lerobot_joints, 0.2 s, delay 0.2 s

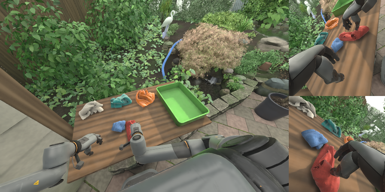R joints 12 34 -74 109 -27 -79 95, 410 -53 64, 16 -2 -99, 97 -17 16, 33, tips 17 21 124, 26 71 124, 6 71 124, -15 71 121. L joints 44 88 -97 134 9 -28 61, 374 191 125, -6 6 -100, -76 64 9, 44, tips 17 -16 123, 26 -77 125, 6 -77 125, -15 -77 121. Torso joints 771. Base. Camera 125 -26 746, 64 -23 -73, -33 -94 0
{"right_j1.pos": 11.6, "right_j2.pos": 34.5, "right_j3.pos": -74.0, "right_j4.pos": 109.3, "right_j5.pos": -27.1, "right_j6.pos": -78.8, "right_j7.pos": 95.0, "right_grip.pos": 35, "right_thumb_x.pos": 16.7, "right_thumb_y.pos": 21.3, "right_thumb_z.pos": 123.9, "right_index_x.pos": 25.7, "right_index_y.pos": 70.9, "right_index_z.pos": 124.4, "right_middle_x.pos": 5.6, "right_middle_y.pos": 71.1, "right_middle_z.pos": 124.3, "right_ring_x.pos": -14.8, "right_ring_y.pos": 71.5, "right_ring_z.pos": 120.8, "left_j1.pos": 43.7, "left_j2.pos": 87.8, "left_j3.pos": -97.4, "left_j4.pos": 134.3, "left_j5.pos": 9.0, "left_j6.pos": -28.5, "left_j7.pos": 61.1, "left_grip.pos": 46, "left_thumb_x.pos": 17.1, "left_thumb_y.pos": -16.4, "left_thumb_z.pos": 123.5, "left_index_x.pos": 26.3, "left_index_y.pos": -77.0, "left_index_z.pos": 124.8, "left_middle_x.pos": 5.6, "left_middle_y.pos": -77.4, "left_middle_z.pos": 124.8, "left_ring_x.pos": -15.3, "left_ring_y.pos": -77.3, "left_ring_z.pos": 121.2, "t1.pos": 771.2, "forward.pos": 0.0, "left.pos": 0.0, "turn_left.pos": 0.0}

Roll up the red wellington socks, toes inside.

{"right_j1.pos": 8.4, "right_j2.pos": 27.9, "right_j3.pos": -75.0, "right_j4.pos": 108.0, "right_j5.pos": -30.6, "right_j6.pos": -89.6, "right_j7.pos": 100.1, "right_grip.pos": 43, "right_thumb_x.pos": 16.7, "right_thumb_y.pos": 18.0, "right_thumb_z.pos": 123.4, "right_index_x.pos": 25.8, "right_index_y.pos": 75.8, "right_index_z.pos": 124.4, "right_middle_x.pos": 5.6, "right_middle_y.pos": 76.4, "right_middle_z.pos": 124.3, "right_ring_x.pos": -14.9, "right_ring_y.pos": 76.4, "right_ring_z.pos": 120.9, "left_j1.pos": 43.9, "left_j2.pos": 87.9, "left_j3.pos": -97.5, "left_j4.pos": 134.4, "left_j5.pos": 9.2, "left_j6.pos": -28.5, "left_j7.pos": 61.1, "left_grip.pos": 46, "left_thumb_x.pos": 16.9, "left_thumb_y.pos": -16.2, "left_thumb_z.pos": 123.4, "left_index_x.pos": 26.1, "left_index_y.pos": -76.3, "left_index_z.pos": 124.8, "left_middle_x.pos": 5.6, "left_middle_y.pos": -77.0, "left_middle_z.pos": 124.8, "left_ring_x.pos": -15.2, "left_ring_y.pos": -77.2, "left_ring_z.pos": 121.2, "t1.pos": 770.5, "forward.pos": 0.0, "left.pos": 0.0, "turn_left.pos": 0.0}
